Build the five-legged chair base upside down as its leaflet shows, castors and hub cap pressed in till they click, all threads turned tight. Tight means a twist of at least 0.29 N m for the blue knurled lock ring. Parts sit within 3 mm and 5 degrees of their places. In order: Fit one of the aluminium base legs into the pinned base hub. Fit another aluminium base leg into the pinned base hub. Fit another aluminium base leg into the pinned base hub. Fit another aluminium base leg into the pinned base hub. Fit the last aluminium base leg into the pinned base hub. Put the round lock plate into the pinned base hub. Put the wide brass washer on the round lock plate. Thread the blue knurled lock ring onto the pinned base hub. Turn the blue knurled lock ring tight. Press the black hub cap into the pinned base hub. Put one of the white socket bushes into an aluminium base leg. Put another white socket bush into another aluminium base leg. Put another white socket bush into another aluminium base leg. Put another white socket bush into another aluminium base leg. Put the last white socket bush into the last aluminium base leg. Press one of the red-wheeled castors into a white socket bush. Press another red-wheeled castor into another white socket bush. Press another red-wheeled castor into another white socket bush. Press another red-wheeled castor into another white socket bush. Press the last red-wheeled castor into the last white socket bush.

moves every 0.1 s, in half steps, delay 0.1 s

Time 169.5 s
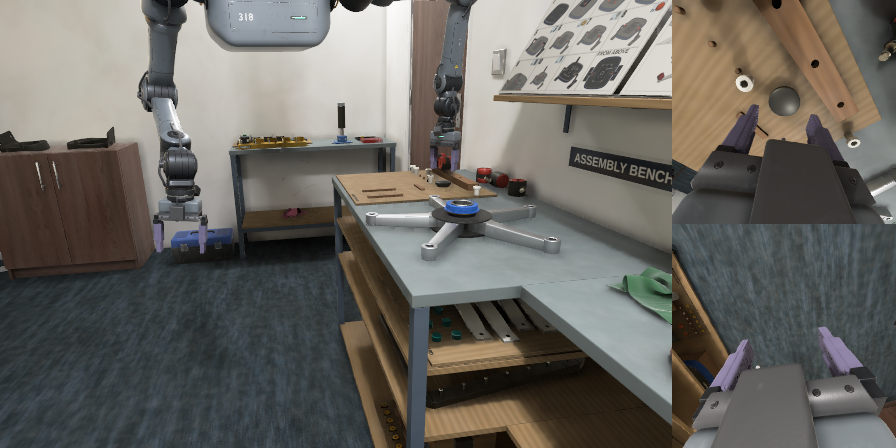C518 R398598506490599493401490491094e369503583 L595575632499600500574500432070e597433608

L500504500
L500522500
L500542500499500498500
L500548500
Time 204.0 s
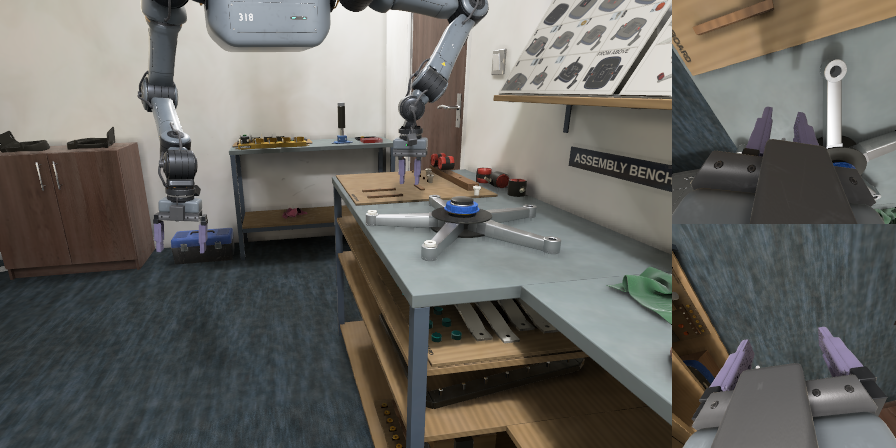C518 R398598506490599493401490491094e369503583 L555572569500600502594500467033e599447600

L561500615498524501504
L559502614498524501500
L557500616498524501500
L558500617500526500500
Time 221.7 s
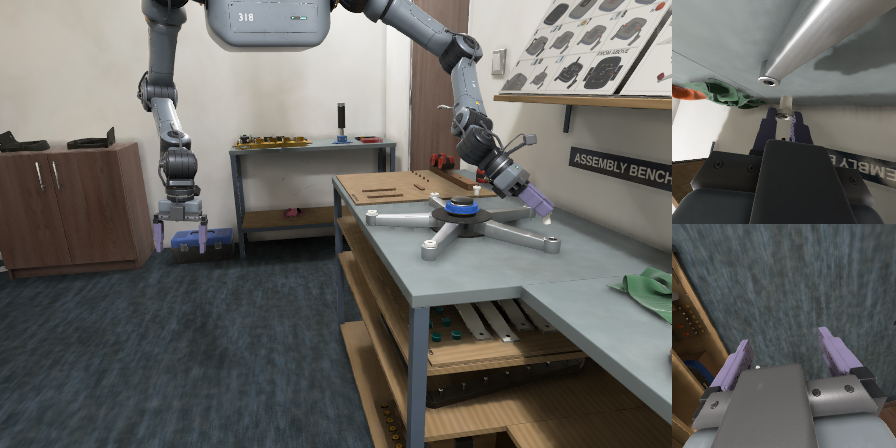C518 R398598506490599493401490491094e369503583 L617572478567563460551501586023e588484572

L506502472
L501500494
hold
hold
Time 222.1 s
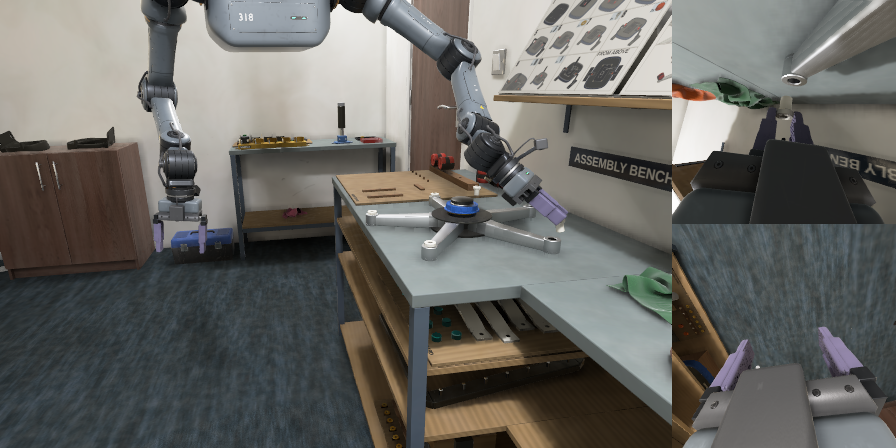C518 R398598506490599493401490491094e369503583 L619573469567561458553500585023e585486566

hold
hold
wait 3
L493510512
L486518519
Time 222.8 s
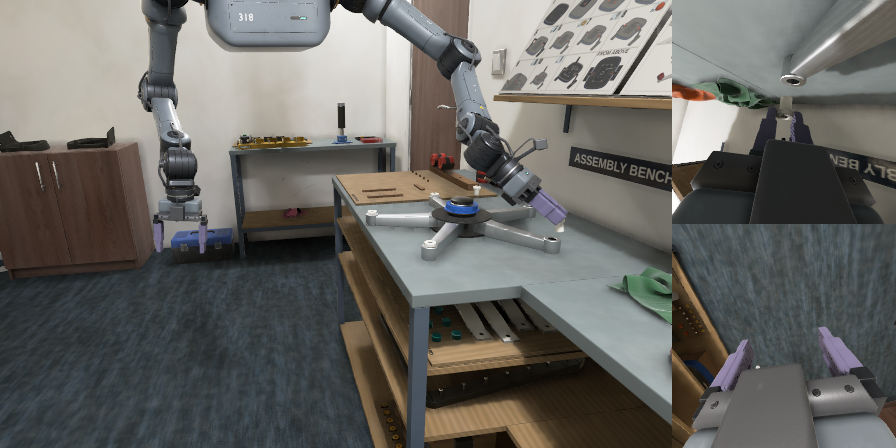C518 R398598506490599493401490491094e369503583 L619573470567561458553500585023e585486566

L490518514
L498512504
L502510499
L499510498
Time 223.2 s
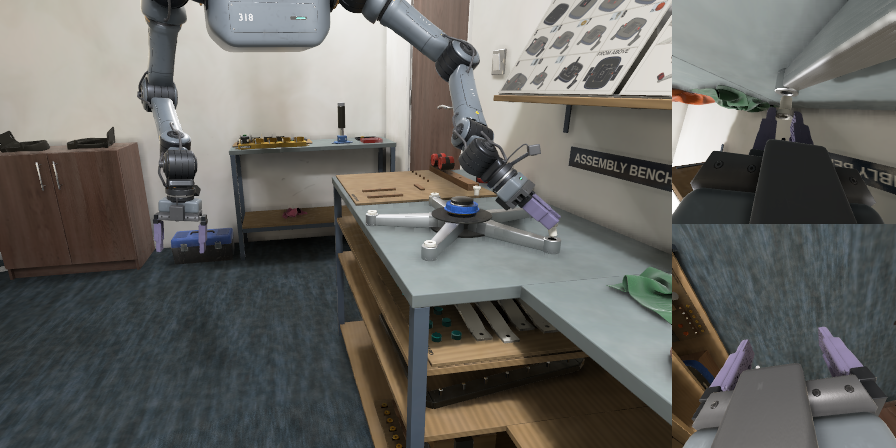C518 R398598506490599493401490491094e369503583 L617576472567561458553500585023e585488567

L497508499500502500500
L500504500
L499500503
L498500504
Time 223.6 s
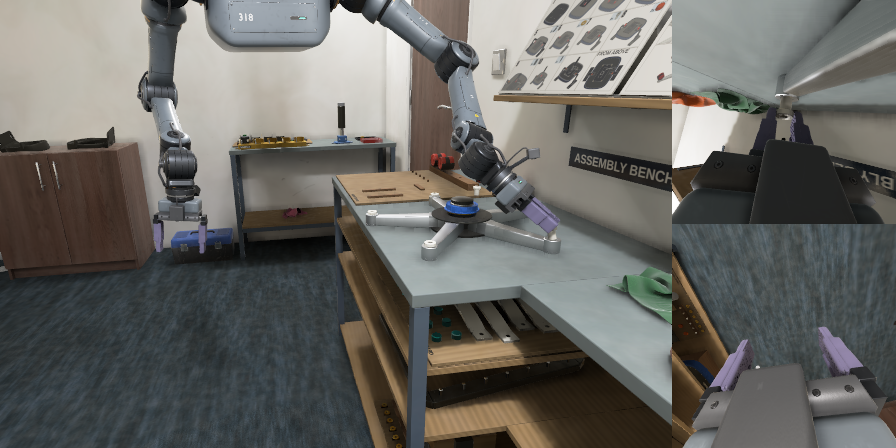C518 R398598506490599493401490491094e369503583 L616578472567561457554500584023e584488566

L499504503502500503500
L500506500505500508500
L503506498511500517500
L507506496515500524500
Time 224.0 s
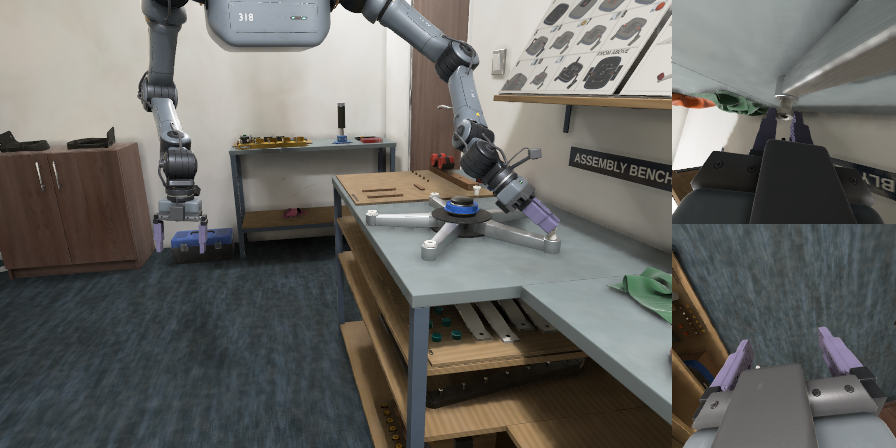C518 R398598506490599493401490491094e369503583 L616578472565564458554500584023e584488567

L507504496515498524500
L507506496513496517500
L503512501509488511500
L499518506503478505500
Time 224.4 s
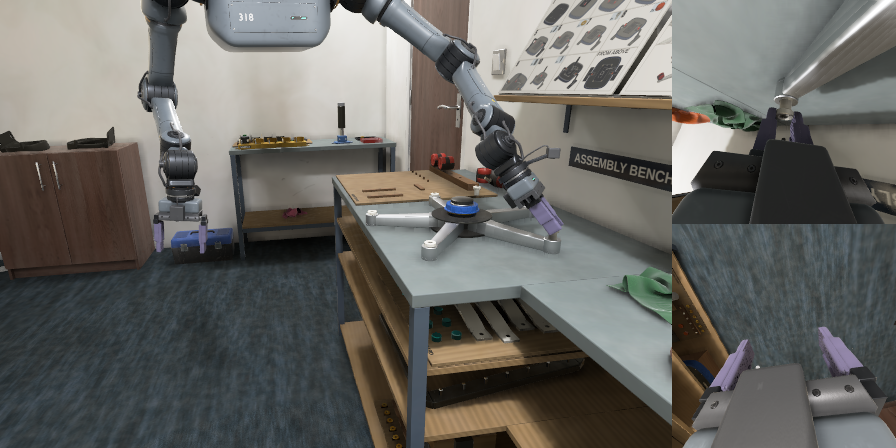C518 R398598506490599493401490491094e369503583 L618580471554577467553500585023e584488565

L500514507501472502500
L500512507502472499500
L500512507502472499500
L500516507501470502500
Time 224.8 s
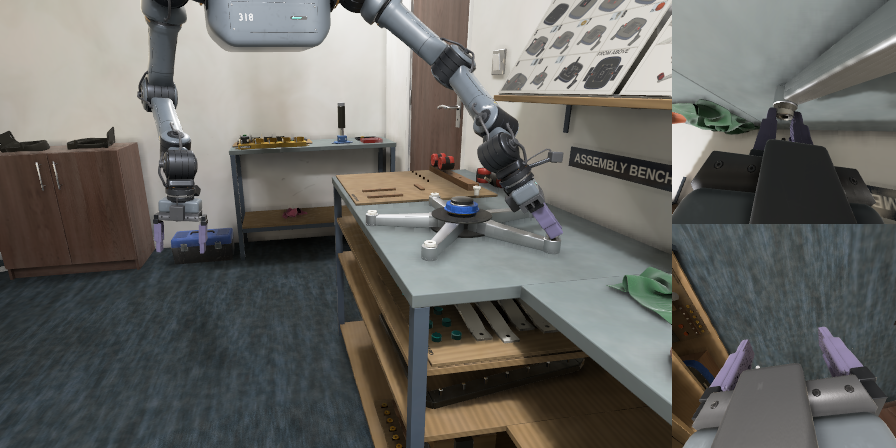C518 R398598506490599493401490491094e369503583 L618582472557579478536499593022e580492560

L500520507501470502500
L500524507502470499500
L499526510502470499500
L499526510501474502500
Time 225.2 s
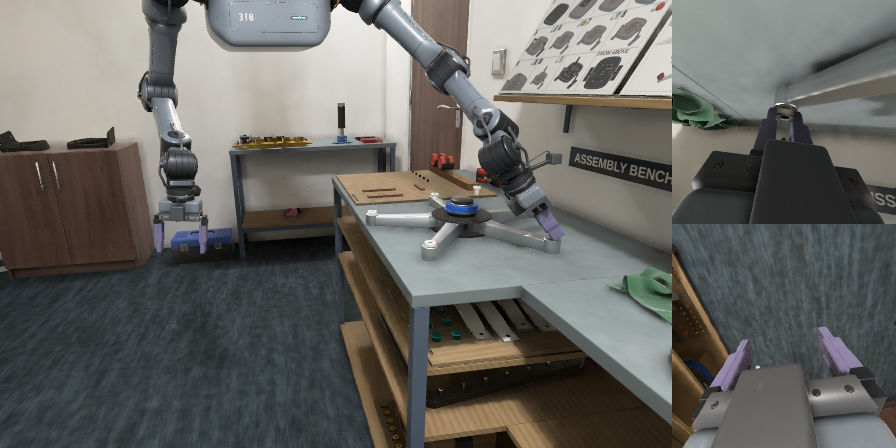C518 R398598506490599493401490491094e369503583 L618583472561579492514499599022e574495554

L499526510501484502500
hold
hold
L498530508503514501500
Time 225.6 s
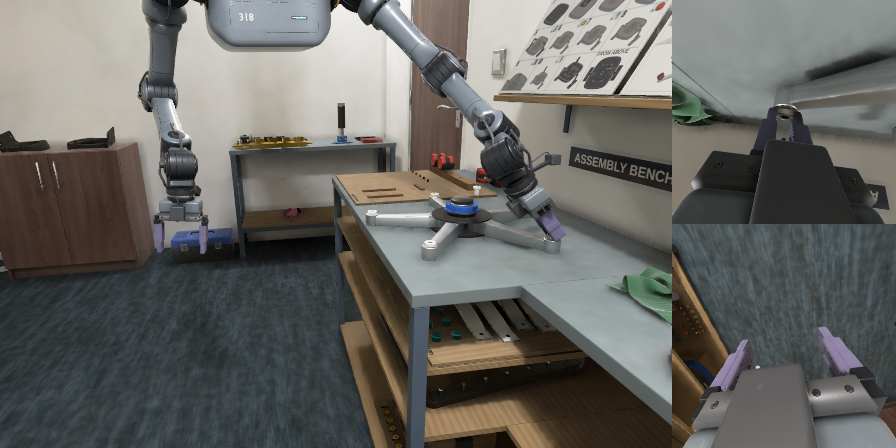C518 R399598506490599493401490491094e369503583 L618583472562579499502500600022e571496550

L498532508503530501500
L497534507501540502500
L495534508502542503500
L495534508504540502500
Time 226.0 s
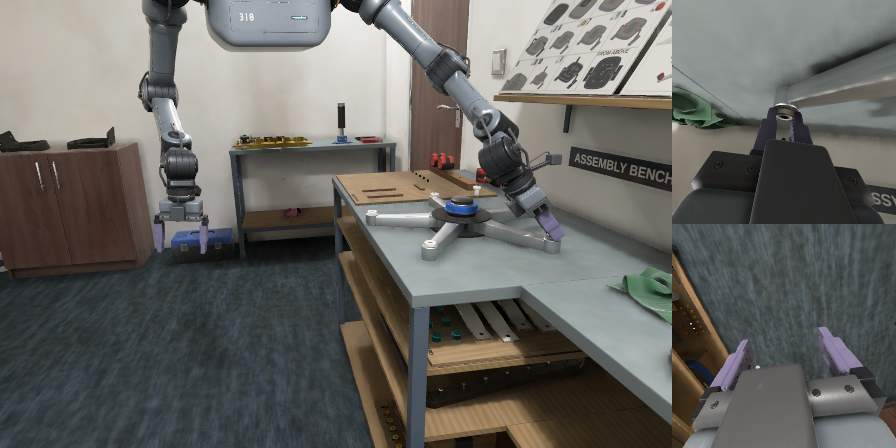C518 R399598506491599493401490491094e369503583 L618583472561579489518500598022e575494555

L495534508503540501500
L494534506503540501500
L494534509504538502500
L494534509504526502500
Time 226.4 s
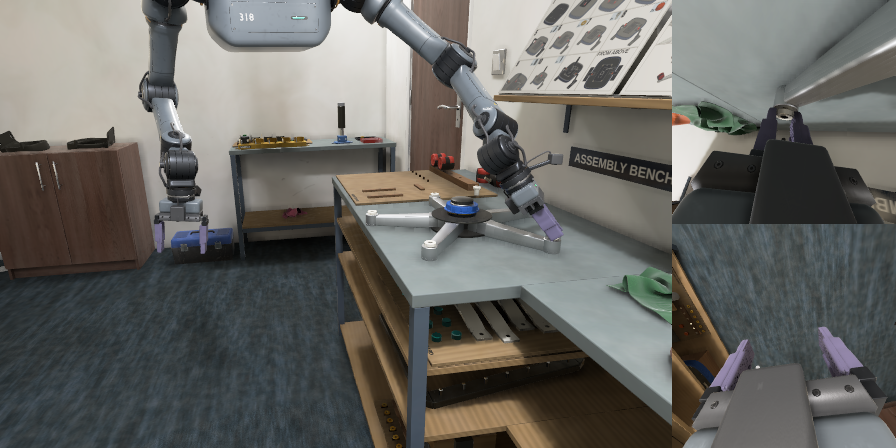C518 R399598506490599493401490491094e369503583 L618583471555579473544500590022e581490561

hold
hold
L495526508
L497516507503502501500
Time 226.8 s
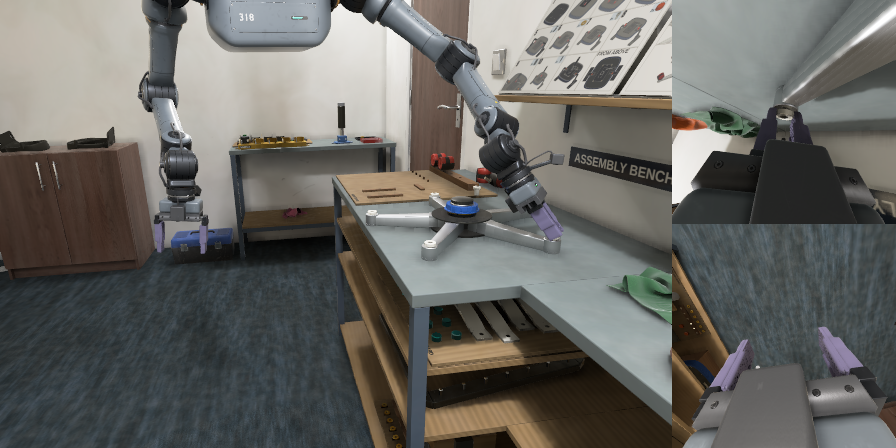C518 R399598506490599493401490491094e369503583 L618583471552579467553500585022e583489563

L499508503502502499500
L501502502500502500511
L501500502
hold
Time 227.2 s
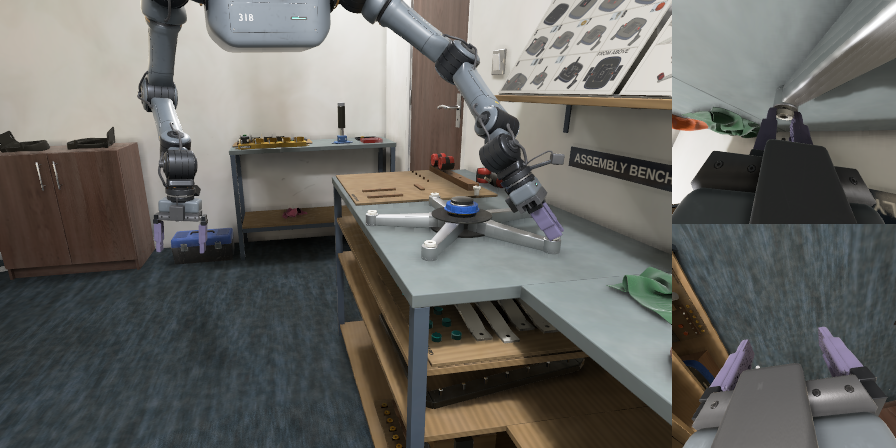C518 R398598506490599493401490491094e369504583 L618583471552579467554500584022e583488563

hold
hold
L499500498
L497496499
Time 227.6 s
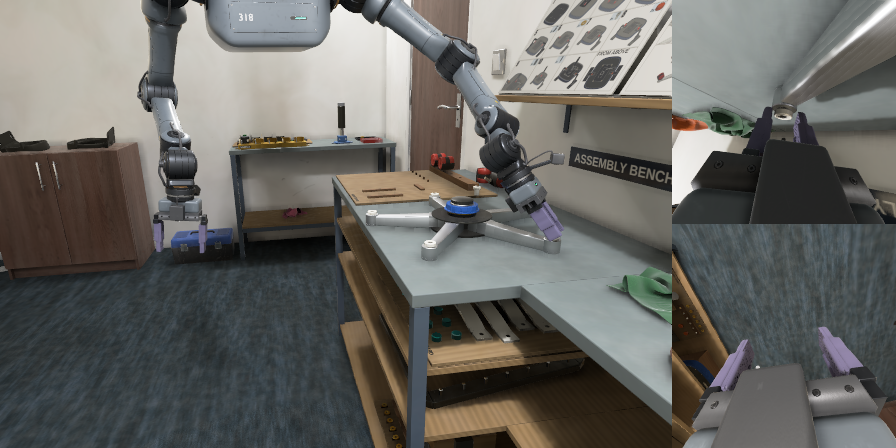C518 R398598506490599493401490491094e369503583 L618583471552579467554500584033e584488563

L490484506
L483472513499500498492
L485468510
L495472503500500500480
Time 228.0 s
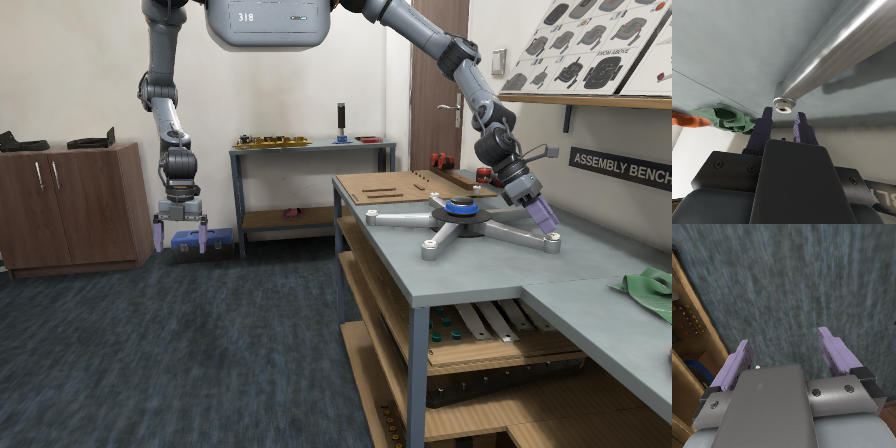C518 R398598506490599493401490491094e369503583 L615578473552578466554500584033e585486566

L511488491
L521504484
L514506489
L505502497
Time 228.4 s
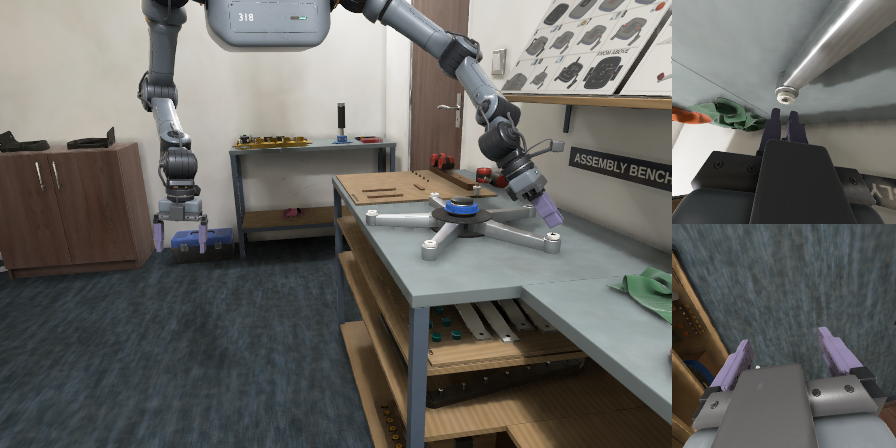C518 R398598506490599493401490491094e369503583 L618576471552578467554500584013e586485566

hold
hold
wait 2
L500516500
L500528500
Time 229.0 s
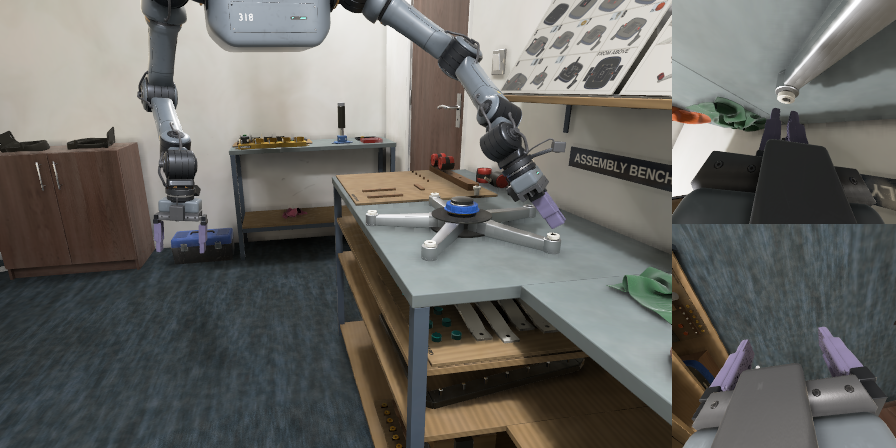C518 R398598506490599493401490491094e369503583 L618576471552578467554500584013e586485565

L497530502501500502500
L497528507503500501500
L495534508504500502500
L495542510
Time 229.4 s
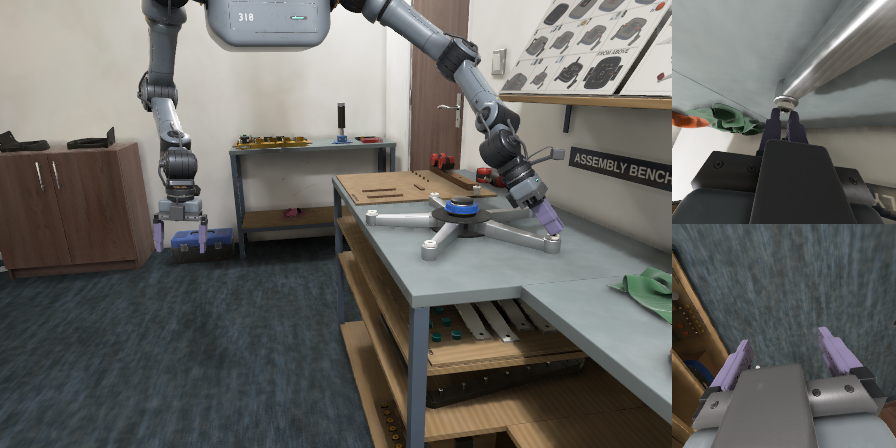C518 R398598506490599493401490491094e369503583 L618580471552579467554500584013e584487564

L495540510504502502500
hold
hold
L497524507503502501500
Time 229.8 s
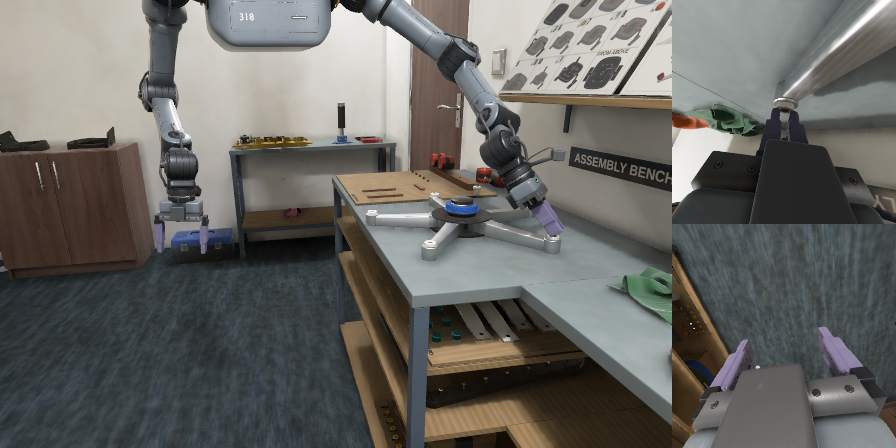C518 R399598506490599493401490491094e369503583 L618581471552579467554500584013e584487564

L498510504502500499500
L493492507
L487476517500498500500
L486462549499492498500
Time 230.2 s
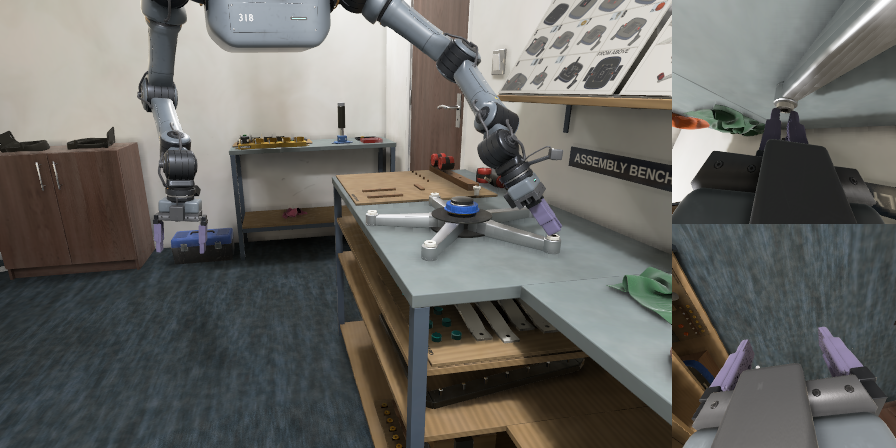C518 R398598506490599493401490491094e369504583 L617580472552579468554499584013e585487564

L484462586500486500503
L486476616502480499500
L491486631501478497506
L493492635501476497500
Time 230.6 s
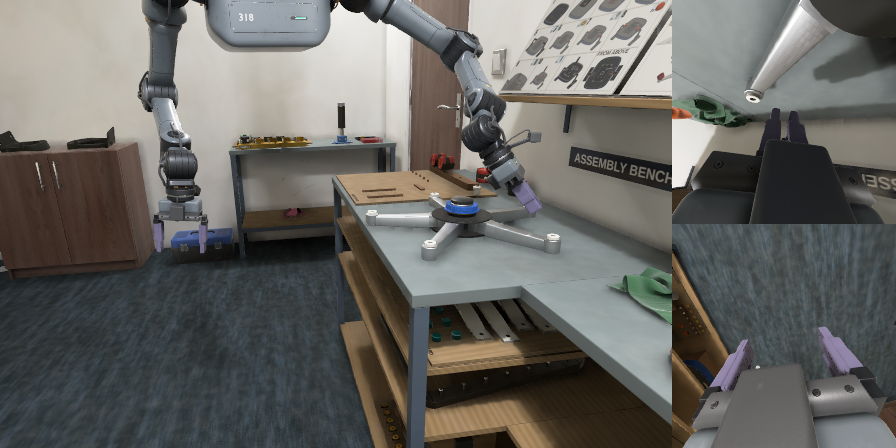C518 R398598506490599493401490491094e369503583 L613573493557578474543499590019e590481578

L494494636502476496506
L495498634502476496500
L494500636500478496505
L494500636500478496500
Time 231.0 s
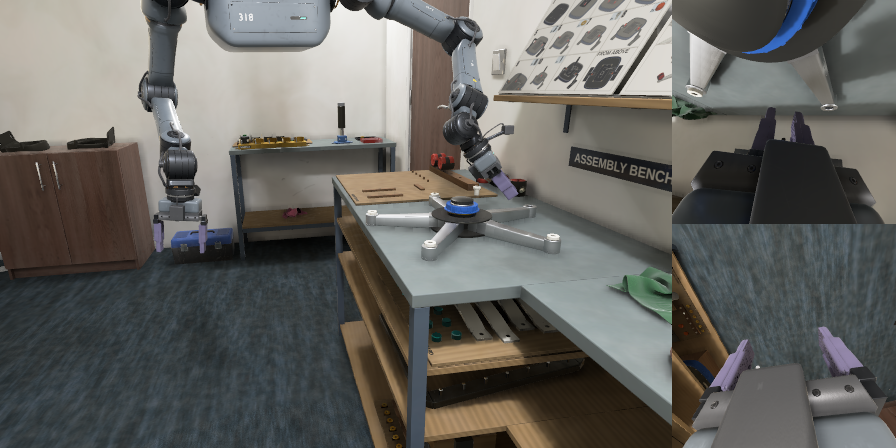C518 R398598506490599493401490491094e369503583 L612571523562577485526498596030e594470593

L494500636501478494505
L493502635500478493500
L493504635497478492504
L491506636497478492500
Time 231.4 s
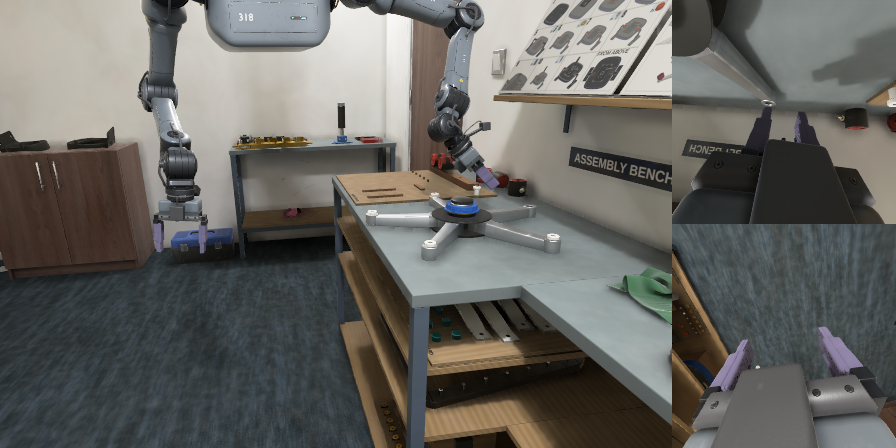C518 R398598506490599493401490491094e369503583 L610571553568574495510497599039e597458600

L493508635499478491500
L493512630499480491500
L493514620497482492500
L495512593497486492500
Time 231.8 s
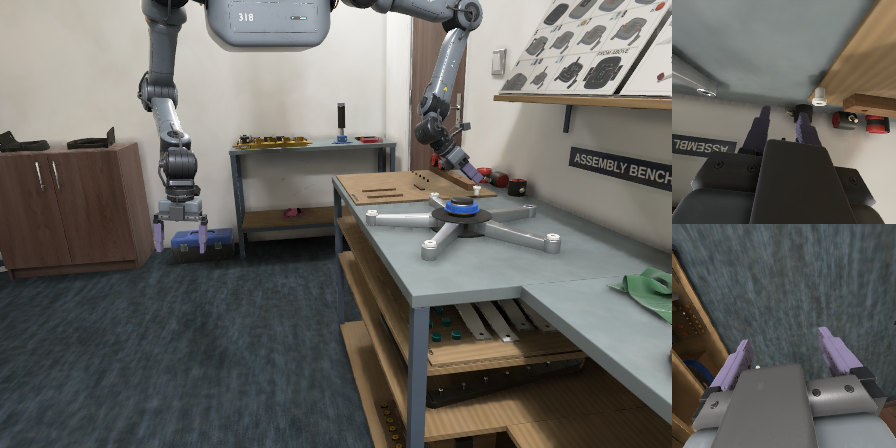C518 R398598506490599493401490491094e369503583 L608573583572569506494499600039e597454604

L498508560498490494500
L499504529
L500502507
hold
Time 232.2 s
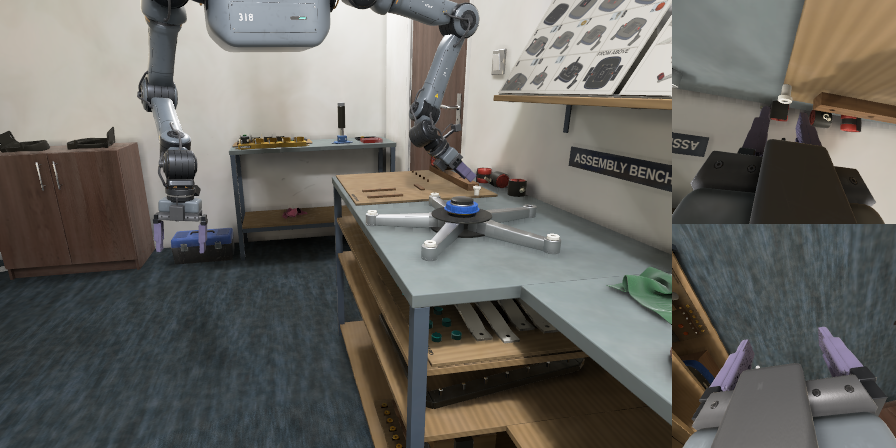C518 R398598506490599493401490491094e369503583 L608575594574567509488500599039e595457606

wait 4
L499500498
hold
hold
hold
L515514502
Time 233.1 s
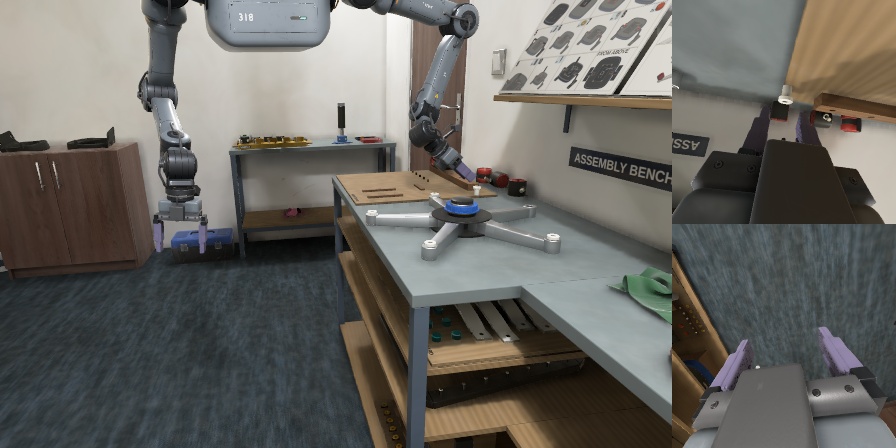C518 R398598506490599493401490491094e369503583 L607575594574567509488500599039e595457606

L529526505
L532528506500498500500
L529526505
L523520502
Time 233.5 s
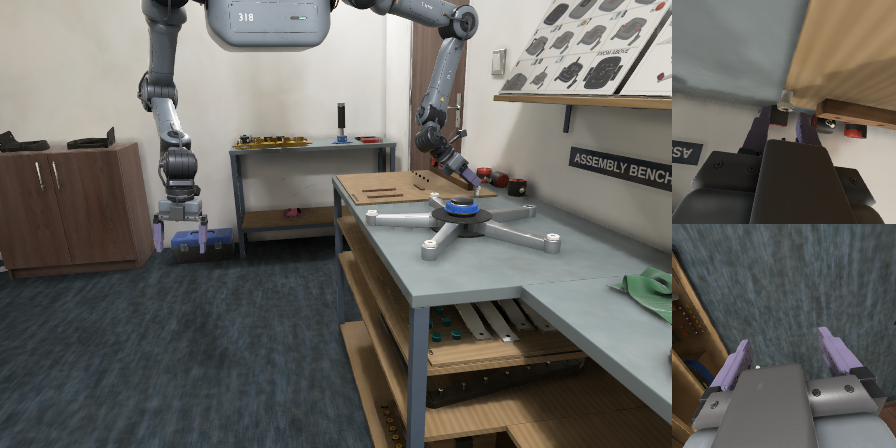C518 R398598506490599493401490491094e369503583 L613580595574567510487500599039e595458607

L515514502
hold
L501502502
hold
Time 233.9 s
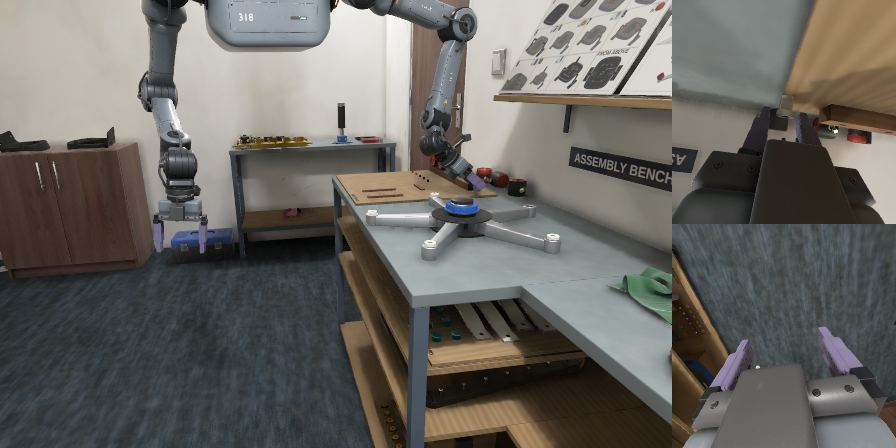C518 R398598506490599493401490491094e369503583 L616583595574567510487500599039e594460607

L500500500500500500461
hold
hold
hold
hold
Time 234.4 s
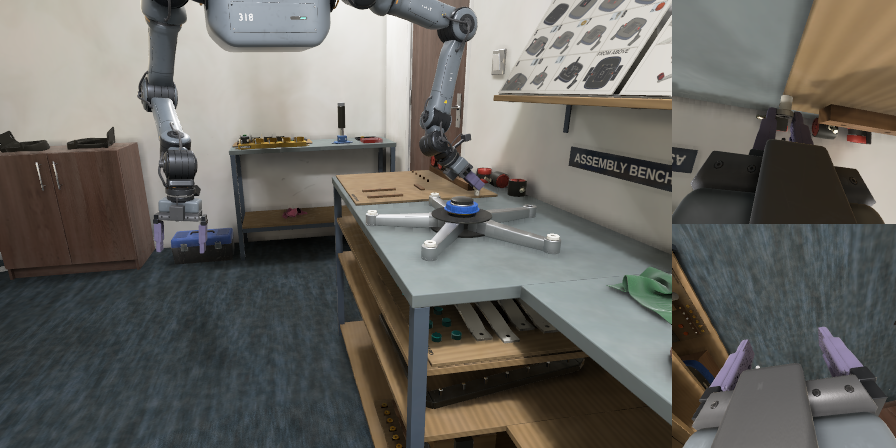C518 R398598506490599493401490491094e369503583 L616583595574567510487500599023e594460607

hold
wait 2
L501474494500502500500
L506448484500508500500
L521446447497522499500
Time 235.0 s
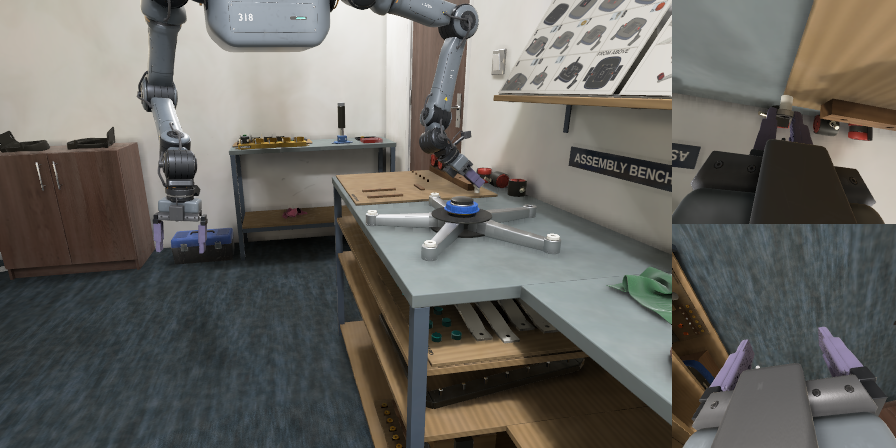C518 R398598506490599493401490491094e369503583 L616579594574567509488500599022e595458606

L531456407495534496500
L536474385495540492500
L540490377494544490500
L541496374494544487500
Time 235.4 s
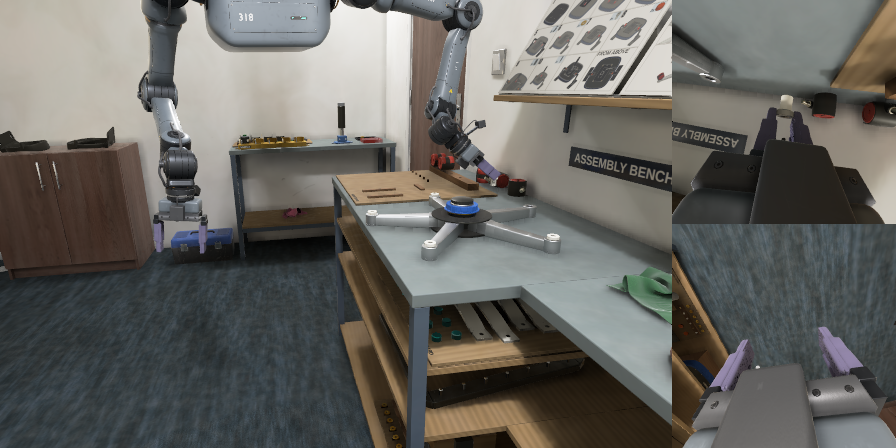C518 R398598506490599493401490491094e369503583 L623571574576564487514503599022e597452604

L541498374494542483500
L538504381494538480500
L533508391494534480500
L526510417495526484500
